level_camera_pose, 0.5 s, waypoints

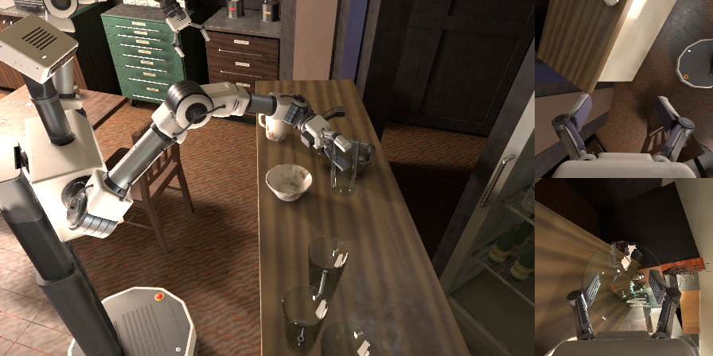R 204 622 797, 59 18 -78, -12 -94 -31, 78. L -256 571 1364, 48 86 -18, -82 36 -45, 96. Camera 779, 0 66 75, 100 0 0
R551656449559518422488406469078 L436643591548586482418536455096

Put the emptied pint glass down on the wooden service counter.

R541655433546548425459437434068
